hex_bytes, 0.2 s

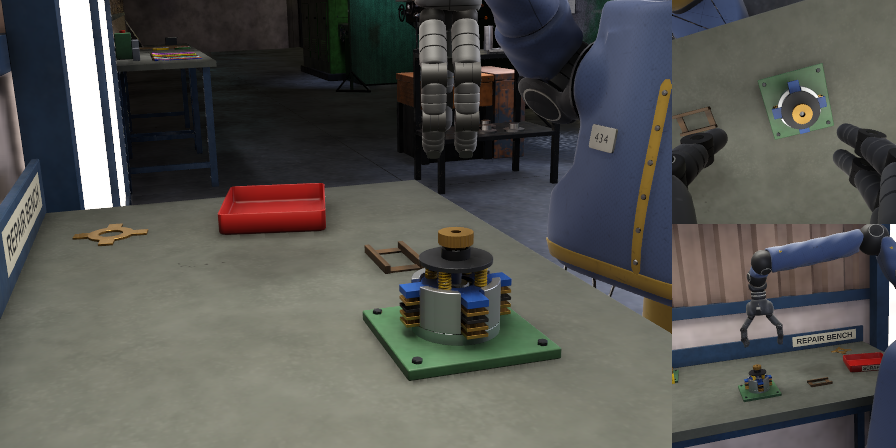R 108 123 809, -1 100 1, -7 0 -100, 116, tips 0 -73 177, 15 66 178, -15 66 178. Base. Camera 347, -1 27 96, 100 4 0

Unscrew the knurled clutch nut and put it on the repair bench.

85D8E994E7EF7F79ED57880083B8038007B38028007B3802800800800
